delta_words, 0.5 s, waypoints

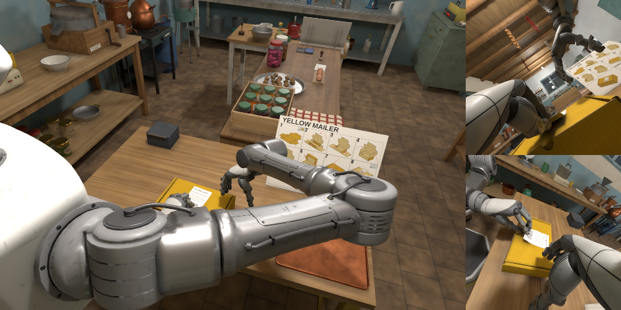R 49 725 672, 5 99 -16, -74 14 65, 94, tips 10 -4 134, 25 107 136, 7 106 135, -11 107 132. L -112 781 680, 29 60 74, -21 80 -57, 0, tips 17 -40 134, 24 -53 135, 6 -54 136, -12 -51 131. Base. Camera 885, 3 63 78, 100 -5 0

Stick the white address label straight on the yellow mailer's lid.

R left 36 down 12 away 22 ccw 8 open 1t500500500i500500500r500499500 L down 1 ccw 1t495489497i499506498m500504499r500502499 B500500500
